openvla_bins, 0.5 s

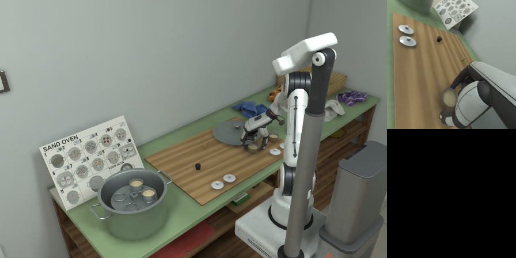R 317 93 1904, 2 86 52, -99 -4 11, 44, tips 21 21 177, 21 112 178, 9 62 105, -14 57 94, -30 55 84. Base. Camera 1110, -2 -86 -51

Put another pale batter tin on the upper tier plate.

128 128 128 128 128 128 40 128 141 128 128 116 128 128 128 128 128 128 128 128 128 128 128 128 128
